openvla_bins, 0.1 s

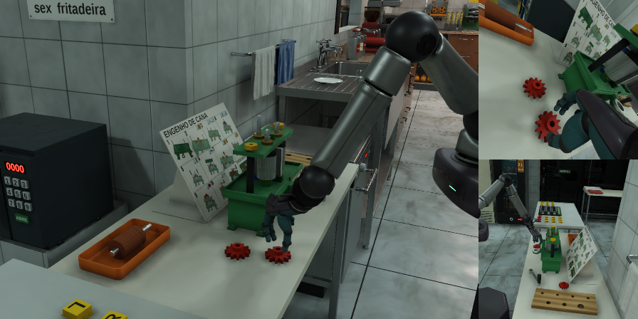R 99 210 1161, -1 94 34, -51 -30 80, 44, tips 15 17 124, 24 76 125, 6 76 126, -10 40 66, -21 39 60. Base. Camera 1380, 1 -94 -34

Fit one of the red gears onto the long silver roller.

128 130 129 128 128 128 111 128 130 128 128 126 128 128 126 128 128 128 128 128 128 128 128 128 128
